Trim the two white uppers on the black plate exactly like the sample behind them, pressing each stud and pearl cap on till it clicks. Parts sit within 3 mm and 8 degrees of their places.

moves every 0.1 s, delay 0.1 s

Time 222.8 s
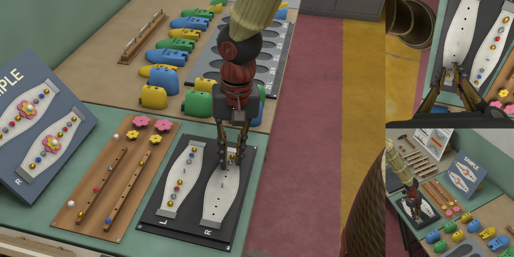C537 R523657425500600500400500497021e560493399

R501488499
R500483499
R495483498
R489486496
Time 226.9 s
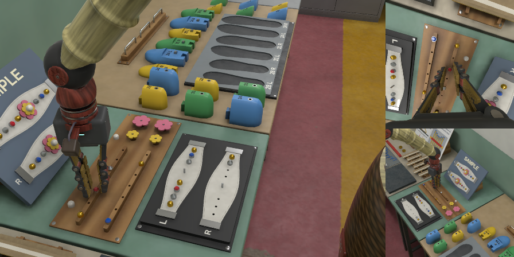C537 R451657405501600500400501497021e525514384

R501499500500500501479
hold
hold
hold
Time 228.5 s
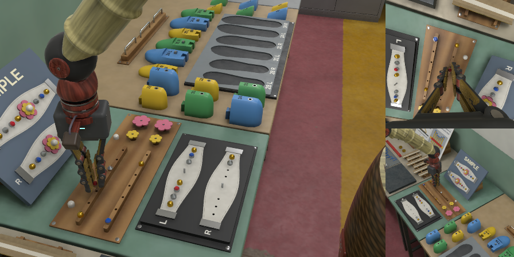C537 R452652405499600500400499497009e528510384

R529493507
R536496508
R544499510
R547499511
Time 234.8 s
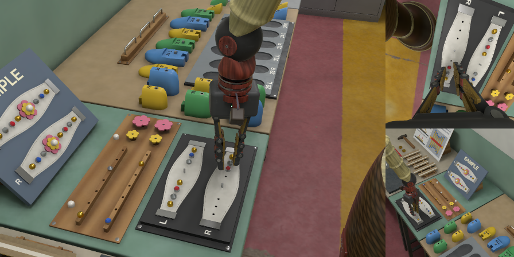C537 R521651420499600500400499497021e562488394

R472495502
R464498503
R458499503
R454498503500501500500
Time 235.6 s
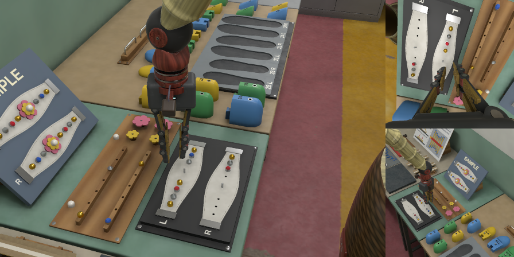C537 R487650423501600500400501498021e544498394

R469504502
R478504502
R486503501
R493501501
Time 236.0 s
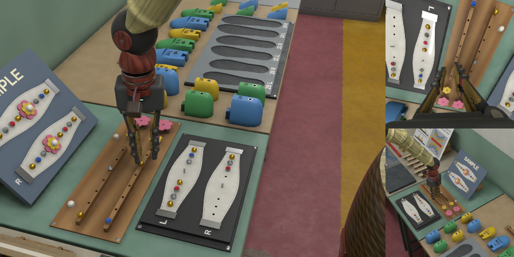C537 R475652425500600500400500498021e538504395

R498499500
hold
hold
hold
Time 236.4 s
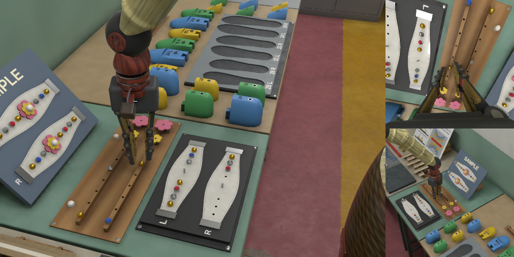C537 R473652425500600500400500498021e538504395

hold
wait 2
R501503500
R501507500
R501509500
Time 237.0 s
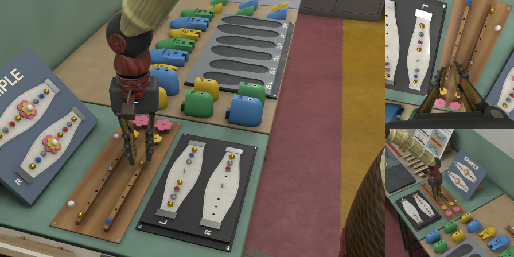C537 R473654425500600500400500498021e538504395

R500508501
R501505501
R501502500
R501500499
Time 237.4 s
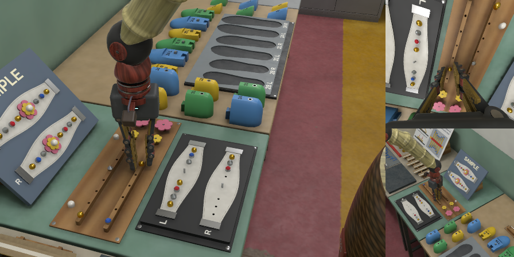C537 R473657425500600500400500498021e536507396

hold
hold
R501498500500500500479
hold
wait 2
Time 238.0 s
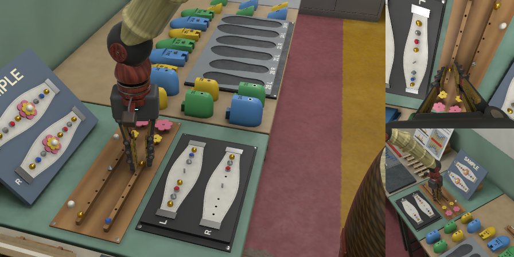C537 R473657425500600500400500498021e536507396

hold
hold
hold
hold
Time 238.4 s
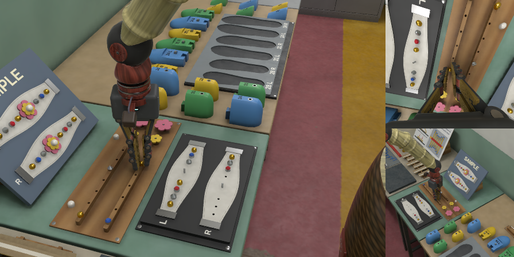C537 R473657425500600500400500498009e536507396

hold
hold
R501495500
R501490500
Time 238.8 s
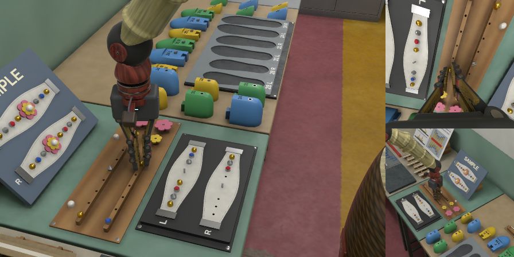C537 R473657425500600500400500498008e536507396

R503485499
R506482498
R512483498
R519488497
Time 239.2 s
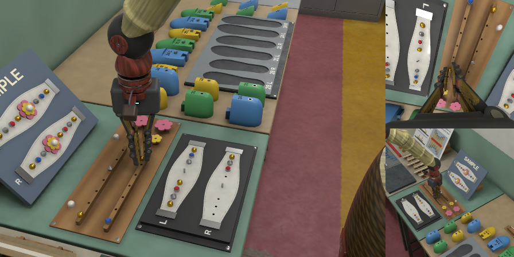C537 R474653425500600500400500498008e539504395

R527494495
R534497493
R541499491500499499500
R544498491
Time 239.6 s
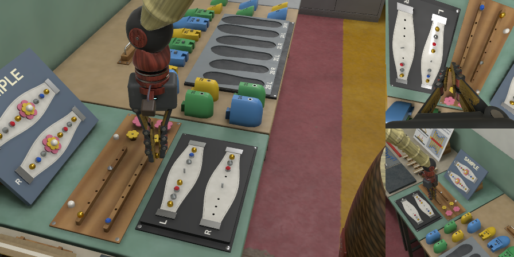C537 R486650422499600500400499498008e547496393

R546499491
R546499492
R544500492
R540501492
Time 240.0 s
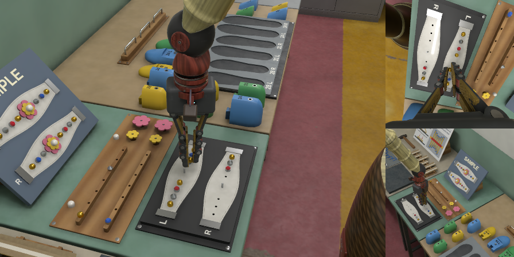C537 R503650419499600500400499497008e554491392

R534502493
R527502494
R519502496
R511501498
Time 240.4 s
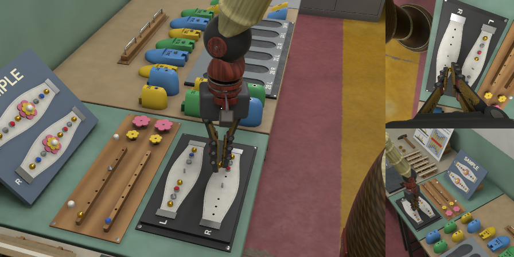C537 R517651416500600500400500497008e560488391

R505500499
hold
hold
hold
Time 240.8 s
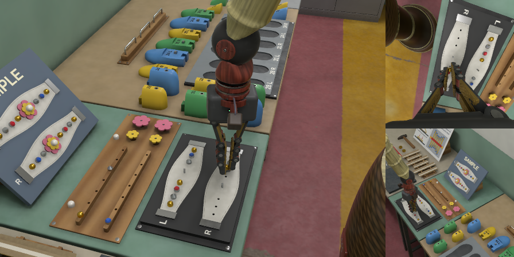C537 R520651415500600500400500497008e561488391

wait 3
R501503500
R501508500
R501509500
R501506500
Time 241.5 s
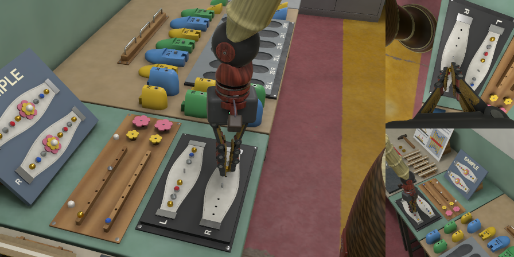C537 R520654415500600500400500497008e559490392

R501504500
R501505500
R501507500
R501508500
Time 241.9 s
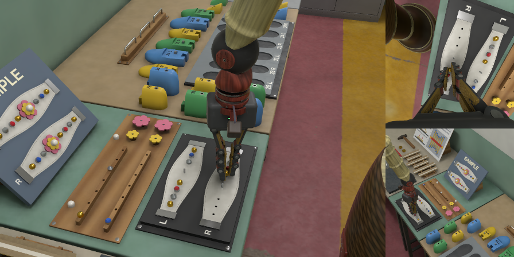C537 R520657415500600500400500497008e558492393

R501510499
R501512500
R501513500
hold
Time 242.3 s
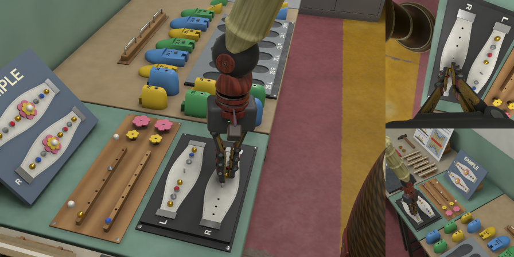C537 R520657415500600500400500497008e557493393

hold
R502509500
R502505500
R502502500
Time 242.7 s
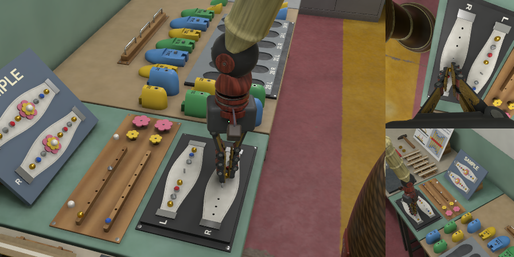C537 R520657415500600500400500497008e557493393

R502499500
R502498500
R502497500
hold
